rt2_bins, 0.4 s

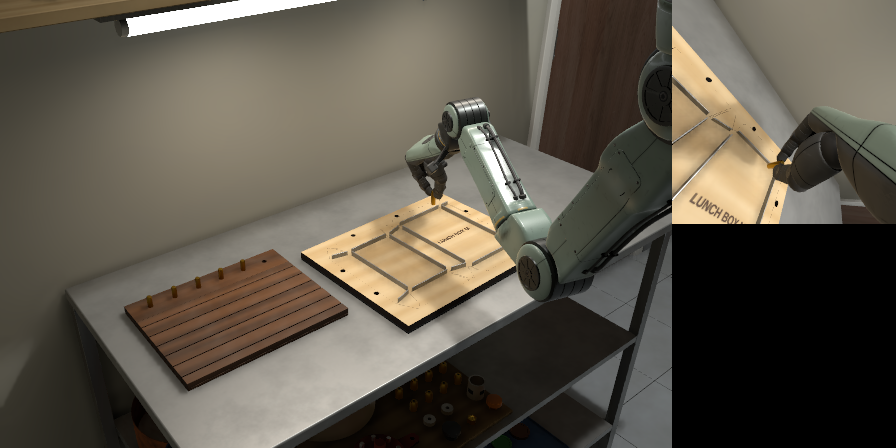R 695 -173 93, 2 -34 -94, 100 7 0, 0, tips 19 44 148, 22 68 150, 8 54 75, -14 51 67. Camera -299 771 798, 71 -49 -50, -57 -82 -1

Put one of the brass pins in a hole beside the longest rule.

0 117 68 122 129 128 130 255 128 128 128 128 128 128 128 128 128 128 128 128
